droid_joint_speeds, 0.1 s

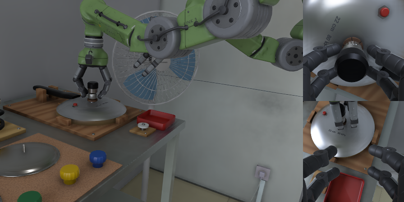R joints -29 -49 73 94 146 94 -110, 463 -14 164, 60 22 -77, 35 -94 0, 44, tips 18 -30 147, 18 29 147, -18 29 147, -18 -30 146. L joints -15 27 29 49 132 132 -5, 604 63 65, 0 0 -100, 88 48 0, 36, tips 18 26 147, 18 -26 147, -18 -26 146, -18 26 147. Torso joints 758. Base. Camera 38 738 321, 44 -85 -30, -88 -48 8

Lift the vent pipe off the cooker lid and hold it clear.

[0.00, 0.00, 0.00, 0.00, 0.00, 0.00, 0.00, 0.65, 0.000, 0.000, 0.000, 0.000, 0.000, 0.000, 0.000, 0.000, 0.000, 0.000, 0.000, 0.000, -0.04, -0.27, 0.39, -0.13, 0.01, -0.02, -2.07, 0.71, 0.000, 0.000, 0.000, 0.000, 0.000, 0.000, 0.000, 0.000, 0.000, 0.000, 0.000, 0.000, 0.000, 0.000, 0.000, 0.00]
